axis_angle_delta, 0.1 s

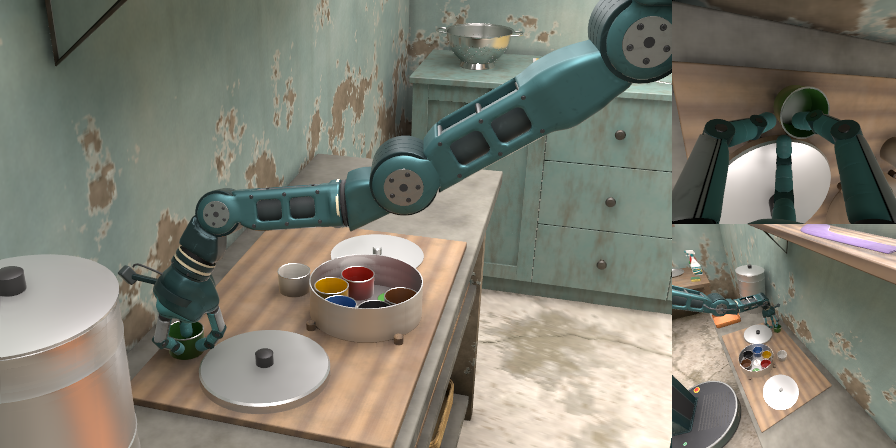R 617 294 55, 27 -20 -94, -14 -98 17, 22, tips 0 -19 152, 17 10 152, -17 10 153. Base. Camera -213 1035 758, 53 -73 -42, -81 -59 -1

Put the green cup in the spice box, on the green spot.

position: 0.0 0.0 0.0; gripper: 1.6; thumb: 0.0 0.3 0.0; index: -0.3 -0.2 0.0; middle: 0.4 -0.3 0.0
base: 0.0 0.0 0.0
